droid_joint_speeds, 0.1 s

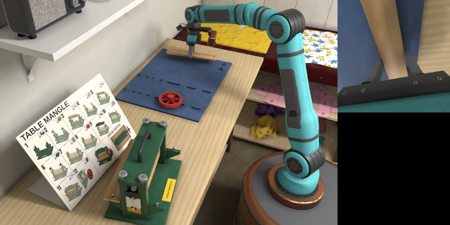R joints 33 20 87 1 72 141, 721 -430 57, 2 1 -100, 9 -100 0, 53. Base. Camera 299 1205 934, 25 -75 -61, -94 -33 1

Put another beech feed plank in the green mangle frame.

[-0.14, -0.36, 0.42, 0.10, -0.14, -0.39, 0.62, 0.000, 0.000, 0.00]
